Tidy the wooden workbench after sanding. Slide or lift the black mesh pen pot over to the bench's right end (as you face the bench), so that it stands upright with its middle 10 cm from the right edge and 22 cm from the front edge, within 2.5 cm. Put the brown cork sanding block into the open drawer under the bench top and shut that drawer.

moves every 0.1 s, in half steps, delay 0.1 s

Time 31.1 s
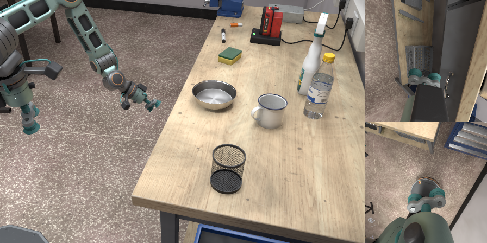C536 R424615396507599515531512406040e371551335 L474700533576565506561431462040e404594540

hold
hold
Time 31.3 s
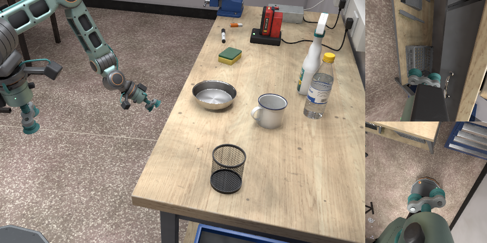C536 R424615396507599515531512406040e371551335 L474700533576565506561431462040e404594540

hold
hold
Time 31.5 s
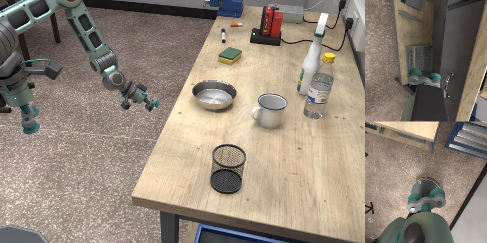C536 R424615396507599515531512406040e371551335 L474700533576565506561431462040e404594540

hold
hold
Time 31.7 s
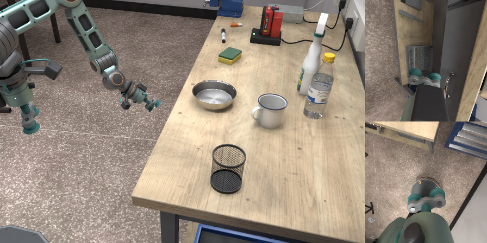C536 R424615396507599515531512406040e371551335 L474700533576565506561431462040e404594540

done
